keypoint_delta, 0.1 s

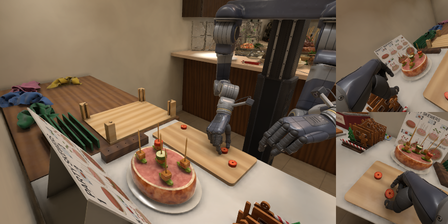R 226 460 635, 21 95 -23, -74 0 -68, 25, tips 15 19 124, 15 74 126, 7 44 74, -10 40 66, -22 39 60. L 263 296 407, -47 88 11, 87 44 21, 18, tips 15 -23 125, 16 -70 126, 6 -44 74, -10 -40 66, -22 -39 59. Base. Camera 489, 0 43 90, 100 -1 0

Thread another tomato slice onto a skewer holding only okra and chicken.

R500500500496500496504500503t500505500i500494500m500500500r500500500l500500500 L500500500504502501496498499t500499500i500500500m500500500r500500500l500500500 B500500500
